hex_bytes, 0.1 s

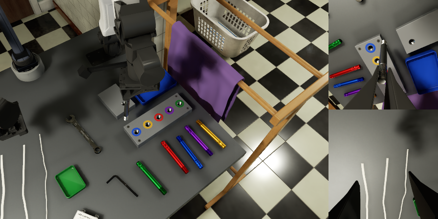R -411 680 360, -1 100 -1, 87 2 49, 75. L -83 632 434, 1 100 -6, -4 6 100, 14. Camera 799, 3 85 53, 100 -4 0

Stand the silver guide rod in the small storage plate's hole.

8008008008008008000008598837FB7D2808691D4E
